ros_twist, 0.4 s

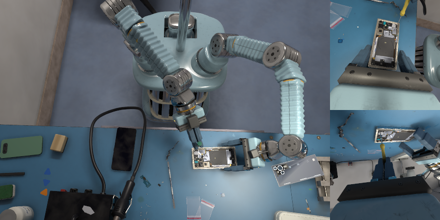R 574 38 100, 75 34 -57, -41 91 1, 8. L 601 156 23, 4 -74 -67, -100 -6 0, 77. Camera 754 -78 930, -34 0 -94, -3 100 1

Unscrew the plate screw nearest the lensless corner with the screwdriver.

right_twist: {linear: {x: 0.001, y: 0.008, z: 0.002}, angular: {x: -0.01, y: -0.04, z: -1.43}}
right_gripper: {position: 0.000}
left_twist: {linear: {x: 0.000, y: 0.001, z: 0.000}, angular: {x: 0.00, y: 0.00, z: 0.00}}
left_gripper: {position: 0.067}
